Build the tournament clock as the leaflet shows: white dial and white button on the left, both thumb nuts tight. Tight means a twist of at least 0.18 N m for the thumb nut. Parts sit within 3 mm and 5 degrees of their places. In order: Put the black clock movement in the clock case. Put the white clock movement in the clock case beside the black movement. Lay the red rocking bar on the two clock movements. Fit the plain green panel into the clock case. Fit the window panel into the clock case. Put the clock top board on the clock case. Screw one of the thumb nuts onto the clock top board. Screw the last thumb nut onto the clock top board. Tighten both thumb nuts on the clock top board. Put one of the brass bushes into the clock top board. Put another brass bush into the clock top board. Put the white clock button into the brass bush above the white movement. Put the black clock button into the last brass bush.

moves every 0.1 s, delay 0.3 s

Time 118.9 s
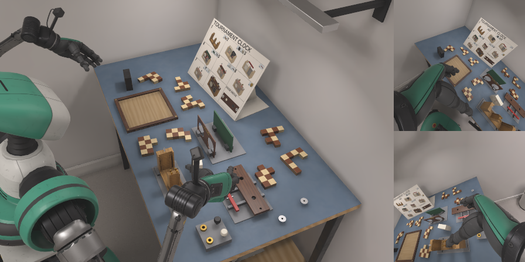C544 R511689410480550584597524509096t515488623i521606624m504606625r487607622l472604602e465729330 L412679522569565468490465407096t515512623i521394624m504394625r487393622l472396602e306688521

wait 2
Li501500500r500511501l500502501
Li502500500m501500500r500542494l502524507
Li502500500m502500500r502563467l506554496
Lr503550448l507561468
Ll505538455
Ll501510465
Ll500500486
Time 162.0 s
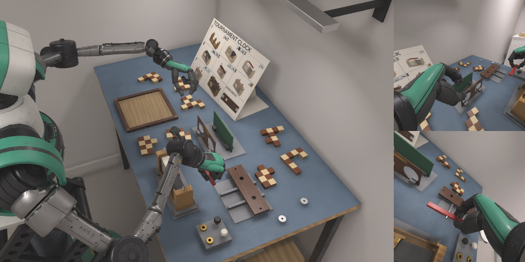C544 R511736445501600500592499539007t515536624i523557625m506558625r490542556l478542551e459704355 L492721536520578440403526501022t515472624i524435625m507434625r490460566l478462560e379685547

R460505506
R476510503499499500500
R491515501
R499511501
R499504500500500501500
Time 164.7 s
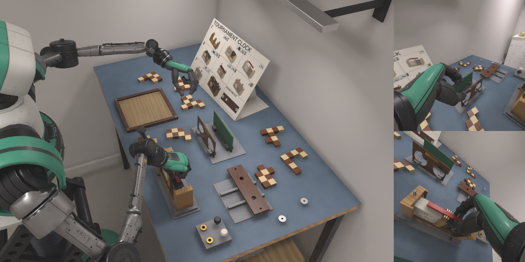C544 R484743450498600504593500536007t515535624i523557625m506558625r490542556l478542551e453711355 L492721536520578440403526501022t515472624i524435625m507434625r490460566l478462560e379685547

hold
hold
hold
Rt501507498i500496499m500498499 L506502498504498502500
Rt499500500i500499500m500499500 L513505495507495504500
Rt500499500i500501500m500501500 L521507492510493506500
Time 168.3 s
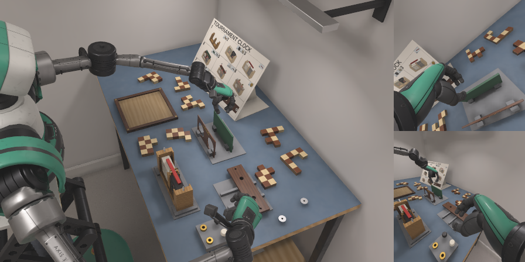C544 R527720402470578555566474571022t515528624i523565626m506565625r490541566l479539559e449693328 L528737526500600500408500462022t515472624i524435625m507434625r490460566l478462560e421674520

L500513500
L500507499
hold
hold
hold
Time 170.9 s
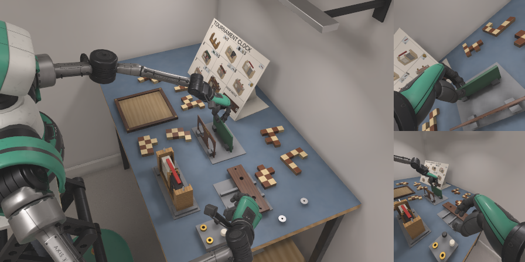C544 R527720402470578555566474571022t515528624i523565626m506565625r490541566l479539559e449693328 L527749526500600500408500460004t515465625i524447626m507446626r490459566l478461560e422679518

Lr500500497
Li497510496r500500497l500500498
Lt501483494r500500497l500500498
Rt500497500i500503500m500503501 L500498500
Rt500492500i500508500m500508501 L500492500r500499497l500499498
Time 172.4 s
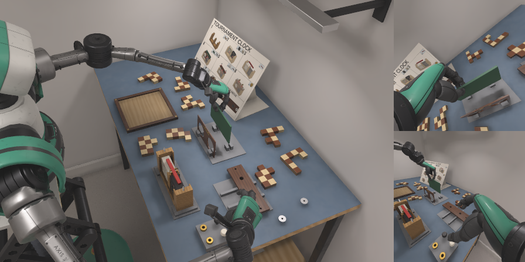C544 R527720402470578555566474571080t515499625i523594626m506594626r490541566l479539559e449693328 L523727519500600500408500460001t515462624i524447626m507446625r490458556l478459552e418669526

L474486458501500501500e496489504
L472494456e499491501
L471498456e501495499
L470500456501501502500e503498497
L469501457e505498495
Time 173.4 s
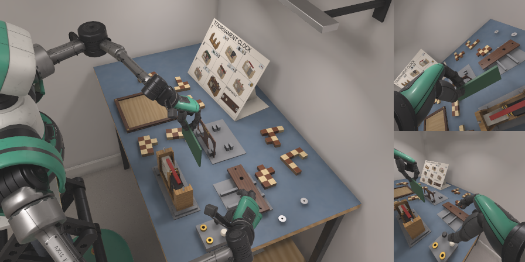C544 R527720402470578555566475571080t515499625i523594626m506594625r490541566l479539559e449693328 L495713476499600503408501461001t515462624i523447626m507446625r490458556l478459552e415660529

L494515492
L499511499500500501500
L500504500
hold
hold
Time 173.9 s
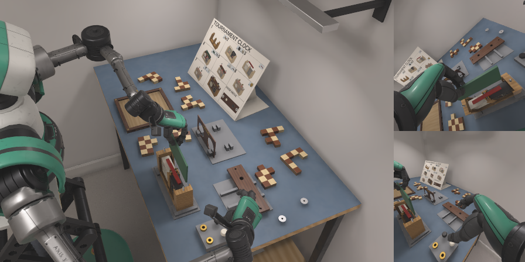C544 R527720402470578555566474571080t515499625i523594626m506594625r490541566l479539559e449693328 L486718464498600504408500461001t515462624i523447626m507446625r490458556l478459552e418661526

hold
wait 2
L499502498500500499500
L499505497499499497500
L499507497
L500507499
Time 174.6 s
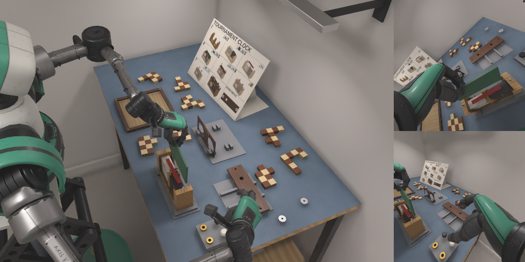C544 R527720402470578555566475571080t515499625i523594626m506594625r490541566l479539559e449693328 L486718464498600504408500461001t515462624i523447626m507446625r490458556l478459552e419662525

L500505498500500499500
L500503498
L500503499499500499500
L500503501498500499500
L499502502498500499500
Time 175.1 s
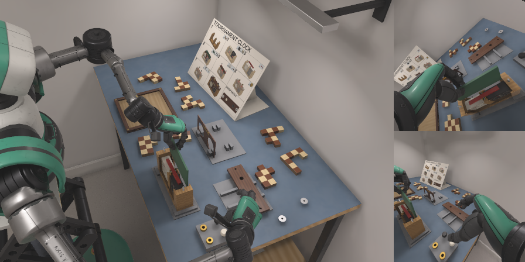C544 R527720402470578555566475571080t515499625i523594626m506594625r490541566l479539559e449693328 L486722463501600503408502460001t515462624i523447626m507446625r490458556l478459552e419664525

L499502502498500499500
L500502502498500500500
L500503502498500500500
L501503502
L501504502499500499500
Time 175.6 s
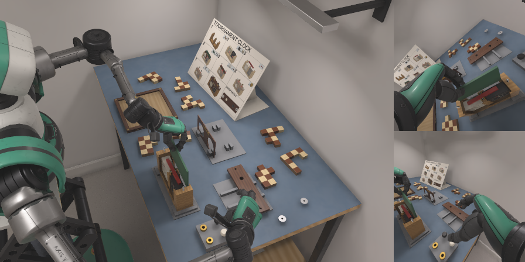C544 R527720402470578555566474571080t515499625i523594626m506594625r490541566l479539559e449693328 L486723463503600501408503460001t515462624i523447626m507446625r490458556l478459552e418665526

L500505502
L499506501
L500507500e501500499
L500506500
L500503500
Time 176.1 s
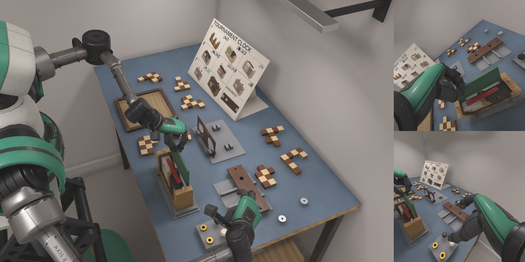C544 R527720402470578555566474571080t515499625i523594626m506594625r490541566l479539559e449693328 L486725464503600499408503460001t515462624i523447626m507446625r490458556l478459552e417667527

hold
hold
hold
hold
L500509500
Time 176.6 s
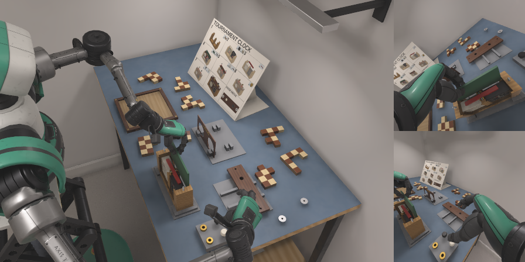C544 R527720402470578555566474571080t515499625i523594626m506594625r490541566l479539559e449693328 L486728464503600499408503460001t515462624i523447626m507446625r490458556l478459552e417667527

L499520500
L499526500t502483494i498509497r500499499l500499499
L500525500499500499500
L500520500
L499515500e501504498
L499511500
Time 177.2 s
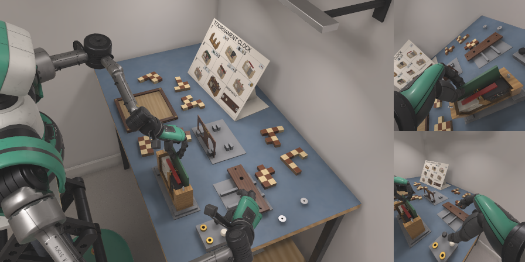C544 R527720402470578555566474571080t515499625i523594626m506594625r490541566l479539559e449693328 L486735464503600499408503460001t515462624i524447626m507446625r490458556l478459551e417671527

L500509500
hold
L500501500
hold
hold
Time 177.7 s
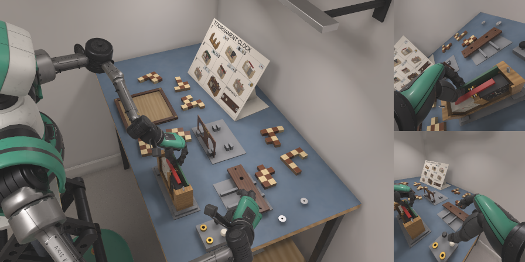C544 R527720402470578555566474571080t515499625i523594626m506594625r490541566l479539559e449693328 L486743464504600498408503460001t515462624i524447626m507446625r490457555l478458551e417674526

Lt501491497i499505498m499504498
Lt500501500i500501500m500501500
Li500499500m500499500
Lt500501500i500498500m500498500
Lt500502500i500497500m500498500
Lt500503500m500497500
Lt500510500i500489500m500491500r500501504l500502503
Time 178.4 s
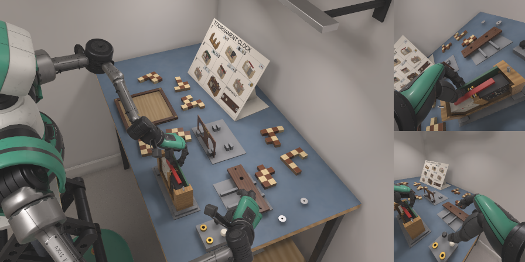C544 R527720402470578555566475571080t515499625i523594626m506594625r490541566l479539559e449693328 L486744464504600498408503460004t515464624i524446626m507445625r490457555l478458551e417674526

Lt500512500m500491500l500501503
Lt500513500i500493499r500502507l501502506
Lt500511500r500501504l501500503
Lt500510501m499499500l500500503
Lr500500502l500500502
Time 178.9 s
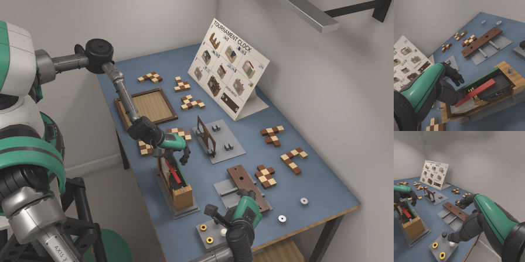C544 R527720402470578555566475571080t515499625i523594626m506594625r490541566l479539559e449693328 L486744465504600498408503460019t515470623i524435626m507436625r490459559l478459553e417674526

Lr500500502
Lt499507502r500500502
Lr500500502l501500501
hold
L498497500
L498490500t500505501l500501501
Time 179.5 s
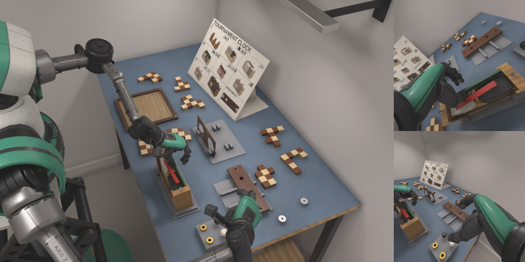C544 R527720402470578555566475571080t515499625i523594626m506594625r490541566l479539559e449693328 L486743465504600498408503460026t515475624i524434625m506434625r490460564l478460558e417674526

L499481502
L501475505t500502501
L507479516t500496500
L515489532501500501500t500493499e490490512
L520499543t500493499e487492514
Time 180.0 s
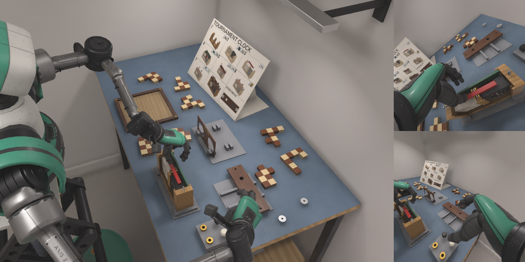C544 R527720402470578555566474571080t515499625i523594626m506594625r490541566l479539559e449693328 L486738465504600498408503460030t515479625i524434625m506434625r490460566l478461560e416673527

L522501546500501501500
L521502545500501501500
L521501545
L521501544501501501500
L522501545e496497504
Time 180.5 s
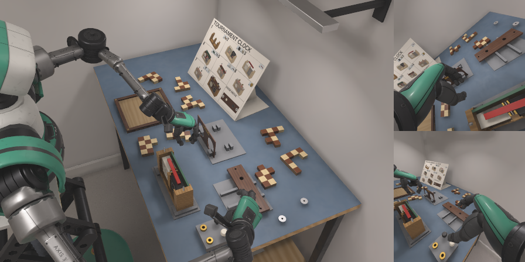C544 R527720402470578555566474571080t515499625i523594626m506594625r490541566l479539559e449693328 L495734484502600499408502461023t515472624i524434625m506434625r490460566l478461560e411668533

L521501544e498497502
L520501543500500500500
L517500536
L512501526501500500500
L507500515501500500500
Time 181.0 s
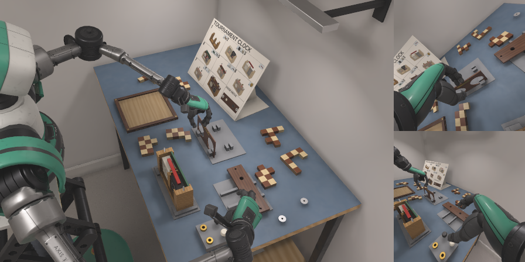C544 R527720402470578555566474571080t515499625i523594626m506594625r490541566l479539559e449693328 L506735508501600500408500462023t515472624i524434625m506434625r490460566l478461560e408668536

L503499506
hold
hold
hold
hold
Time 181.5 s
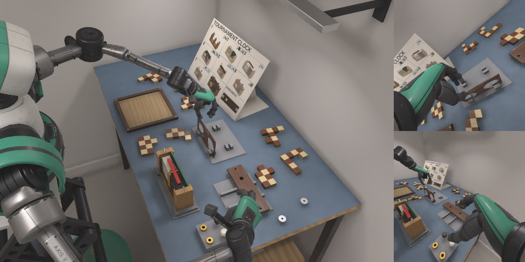C544 R527720402470578555566475571080t515499625i523594626m506594625r490541566l479539559e449693328 L511736518500600500408500462023t515472624i524434625m506434625r490460566l478461560e409668535

L499510501
L498520501500499500500
L498524501
L499522501500499500500
L499518500
L499513500e502503498
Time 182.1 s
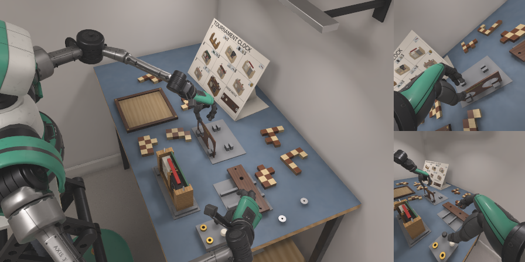C544 R527720402470578555566474571080t515499625i523594626m506594625r490541566l479539559e449693328 L510741519500600500408500461023t515472624i524434625m506434625r490460566l478461560e409670535

L500506500
L500502500
hold
hold
Lt500498500i500503500m500503500
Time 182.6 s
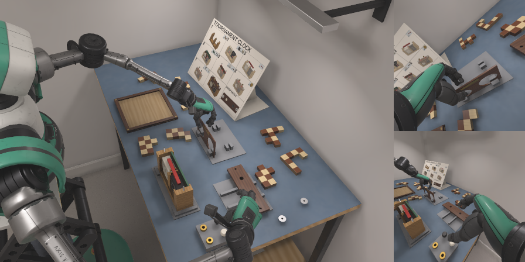C544 R527720402470578555566475571080t515499625i523594626m506594625r490541566l479539559e449693328 L510748519500600500408500461023t515472624i524434625m506434625r490460566l478461560e410674533

Lt500495500i500505500m500505500
Li500505500
Lt500495500i500505500m500505500
Lt500495500i500505500m500505500
Lt500495500i500505500m500505500
Lt500495500i500505500m500505500
Lt500495500i500506500m500505500
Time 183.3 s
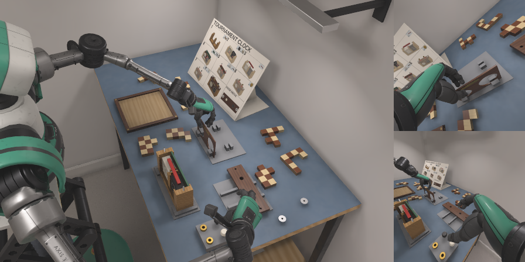C544 R527720402470578555566474571080t515499625i523594626m506594625r490541566l479539559e449693328 L510748519500600500408500461012t515467625i524440625m506440625r490460566l478461560e410674533

Lt500495500i500505500m500505500
Lt500494497i499503498m500502498
Lt501487495i498505497m500504497r500500497l501500498
Lt502481492i498507496m500506495
Lt502483493r500500497l501499497
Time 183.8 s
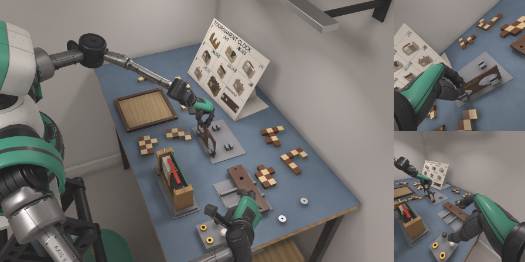C544 R527720402470578555566474571080t515499625i523594626m506594625r490541566l479539559e449693328 L510748519500600500408500461001t515462625i524446626m506446626r490460566l478461560e410674533

L500498500i498508497m499508497r500500497l501500497
L500492500t502484494m499508497l501500498
L500484500r500500497l500500498
L500479500
L498477498r500499497l500500498
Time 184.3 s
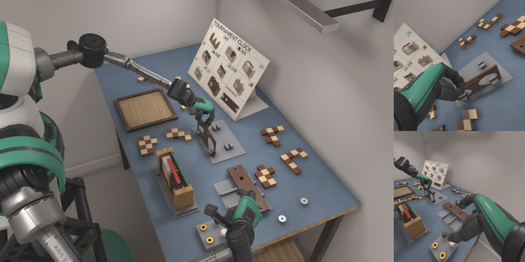C544 R527720402470578555566474571080t515499625i523594626m506594625r490541566l479539559e449693328 L510748519500600500408500461000t515460624i524446625m507446625r490460562l479461556e410674533

L492474488
L486470477r500499498l500499498
L481471468501500500500e496483505
L477474462502500501500
L475475459r500499499l500499499
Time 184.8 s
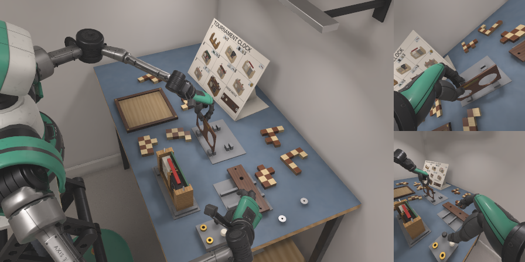C544 R527720402470578555566475571080t515499625i523594626m506594625r490541566l479539559e449693328 L509737517500600500408500461000t515460624i524446625m507446625r490459558l479461553e408669536

L475475458501500501500
L476475459
L476476459501500500500r499499499l500499499e507486494
L475476458502501501500
L475478457
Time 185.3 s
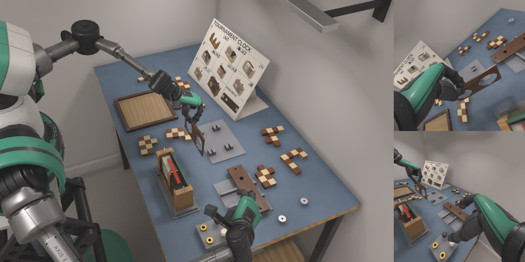C544 R527720402470578555566474571080t515499625i523594626m506594625r490541566l479539559e449693328 L497723497500600502408501461000t515460624i524446625m507446625r490458557l478459552e407662537

L474485456501500501500
L474495455501500500500
L476503458501500500500e519497480
L479510465501500501500
L487515478
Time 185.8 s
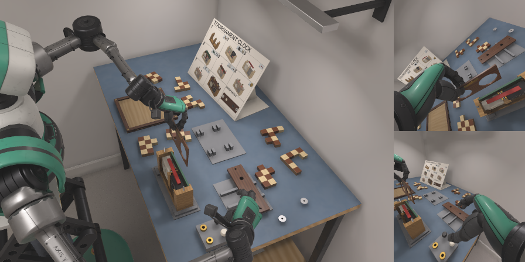C544 R527720402470578555566474571080t515499625i523594626m506594625r490541566l479539559e449693328 L484712474500600505408502461000t515460624i524446625m507446625r490457556l478458551e412656533

L495517491
L499512499
hold
hold
hold
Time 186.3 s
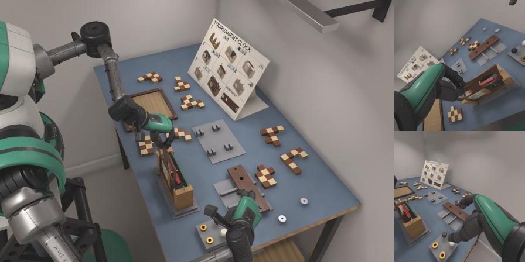C544 R527720402470578555566474571080t515499625i523594626m506594625r490541566l479539559e449693328 L476717459500600506408502461000t515460624i524446625m507446625r490457556l478458551e419658525

hold
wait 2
L500502499500501498500
L500504499500501496500
L499506499500501496500
L500507499
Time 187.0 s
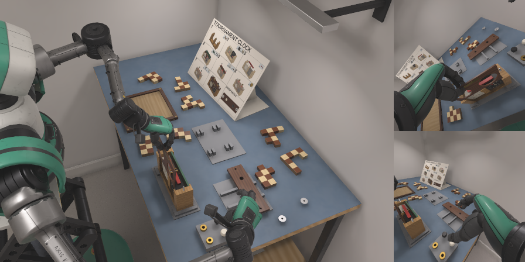C544 R527720402470578555566474571080t515499625i523594626m506594625r490541566l479539559e449693328 L476718459500600506408502461000t515460624i524446625m507446625r490457556l478458551e419659525

L500506499500500499500
L501505498
L500504499
L500503500499500499500
L499502501498500499500
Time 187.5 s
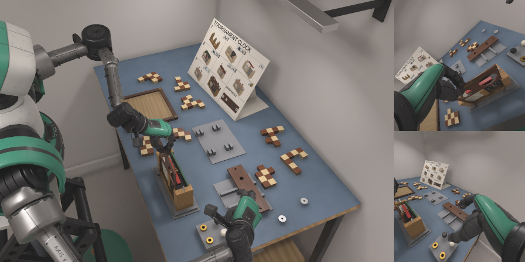C544 R527720402470578555566474571080t515499625i523594626m506594625r490541566l479539559e449693328 L476721459505600506408507462000t515460624i524446625m507446625r490457556l478458551e419661525

L499502502498500499500
L498503502498500499500
L498503501498500499500
L497503501
L497503501499500500500
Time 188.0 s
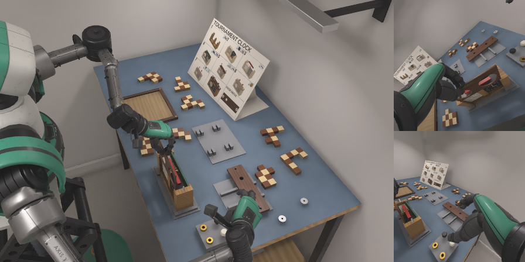C544 R527720402470578555566474571080t515499625i523594626m506594625r490541566l479539559e449693328 L476723459506600504408507462000t515460624i524446625m507446625r490457556l478458551e418662526

L498505501499500500500
L499507500e500500500
L500507500
L500506500
L500504500
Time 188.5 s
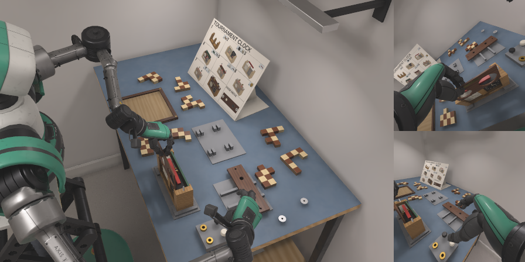C544 R527720402470578555566474571080t515499625i523594626m506594625r490541566l479539559e449693328 L475725459507600502408507462000t515460624i524446625m507446625r490457556l478458551e417663527

hold
Lt503484494m499508496
hold
hold
L500509500
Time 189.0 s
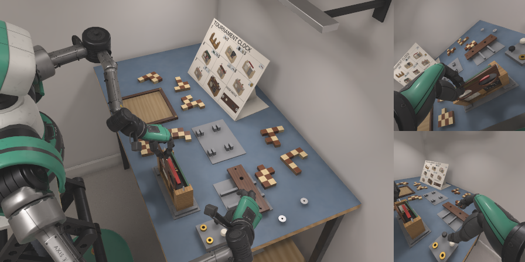C544 R527720402470578555566474571080t515499625i523594626m506594625r490541566l479539559e449693328 L475728459507600502408507462000t516460624i524446625m507446625r490457556l478458551e417664527

L500520501
L500526501499500501500
L501525501
L501520501e501508498
L500515501e501504498
L500510501
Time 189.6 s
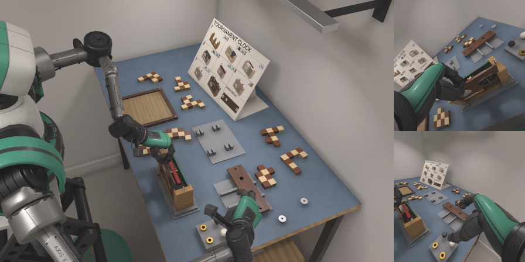C544 R527720402470578555566474571080t515499625i523594626m506594625r490541566l479539559e449693328 L475737460506600501408506462000t516460624i524446625m507446625r490457556l478458551e417668527

L500509500
hold
hold
hold
R503504507497502499500 Lt501492498i499504499m499504498
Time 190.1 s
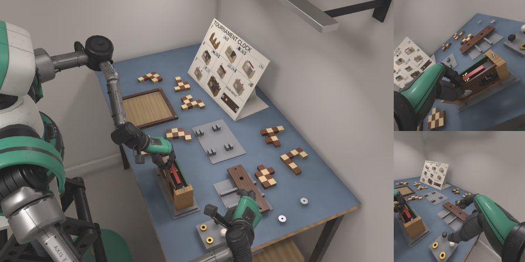C544 R527720402470578555566474571080t515499625i523594626m506594625r490541566l479539559e449693328 L475744460506600501408506462000t516460624i524446625m507446625r490457556l478458551e418671525

R507509515494504499500 Lt500500499i500501500m500501500
R510514524491507498500 Lt500501500i500499500m500499500
R512518529488509497500 Lt500501500i500498500m500498500
R513520532487510497500 Lt500501500i500497500m500497500
R514520533487510497500 L499498500t500502500i500497500m500497500
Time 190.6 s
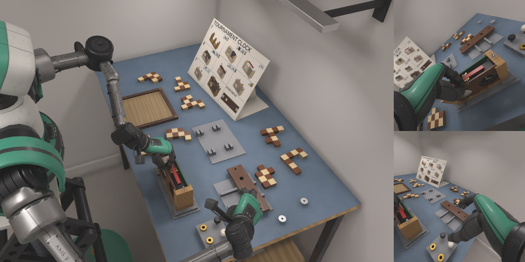C544 R529723406473581552568478570080t515499625i523594626m506594625r490541566l479539559e450693330 L475744460506600501408506462001t515462624i524446626m507446625r490457556l478458551e418671525

R515520534487510496500 L499491500t500505500i500495500m500494500r500501504l501502503
R515520534486511496500 L499483501t500504500l500501503
R514520534486511496500 L501476507498502500500i500497500r501503504l500501503
R514520534487511496500 L503472516496503499500r500501505l501503503
R515521535487510496500 L506475531493506497500l501502504e468484532
